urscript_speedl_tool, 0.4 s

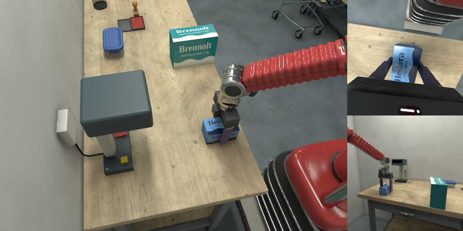R 175 807 498, 0 100 0, 20 1 -98, 86. Camera 837, 0 82 58, 100 0 0

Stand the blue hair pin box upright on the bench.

speedl(in_tool([0.000, 0.001, 0.001, 0.00, 0.00, 0.00]), a=5)
rq_move(95)
